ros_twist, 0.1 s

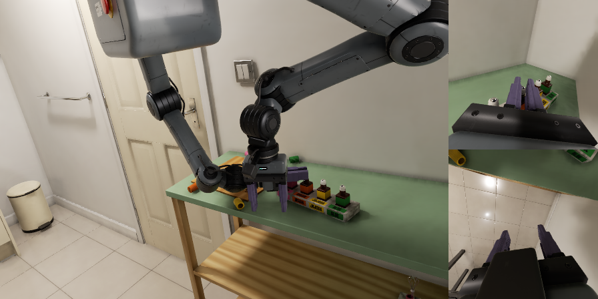R 150 -120 123, 0 0 -100, 71 -71 0, 60. L 361 -9 92, 82 -58 -1, -58 -82 0, 14. Base. Camera -231 -683 538, 42 83 -36, 86 -50 -14

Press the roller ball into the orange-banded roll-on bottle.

right_twist: {linear: {x: 0.000, y: 0.000, z: 0.000}, angular: {x: 0.00, y: 0.00, z: 0.00}}
right_gripper: {position: 0.060}
left_twist: {linear: {x: 0.001, y: 0.001, z: 0.004}, angular: {x: -0.04, y: -0.03, z: 0.00}}
left_gripper: {position: 0.027}
cmd_vel: {linear: {x: 0.000, y: 0.000}, angular: {z: 0.00}}
